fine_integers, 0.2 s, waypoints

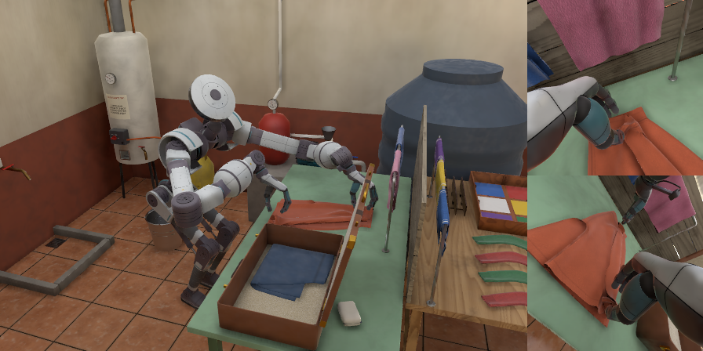R 606 -141 70, 10 -32 -94, 95 32 -1, 40, tips 21 28 153, 30 88 154, 6 88 154. L 958 67 71, 7 -24 -97, -96 -27 0, 40, tips 21 -28 153, 30 -88 155, 6 -89 155. Base. Camera 1442 -1709 1114, -45 78 -44, 87 49 -2
60578,-14075,6973,16638,23156,-2997,4025,2124,2772,15294,2960,8837,15445,566,8837,15419,95833,6697,7074,23676,-17972,3092,4005,2096,-2766,15293,2989,-8771,15452,572,-8852,15464,0,0,0

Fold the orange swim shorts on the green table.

60696,-14152,6368,16362,23402,-2848,4015,2088,2765,15274,2906,8916,15442,616,8797,15400,95838,6629,6366,23876,-17971,2952,4049,2111,-2737,15295,2988,-8795,15456,575,-8859,15469,-8,0,0
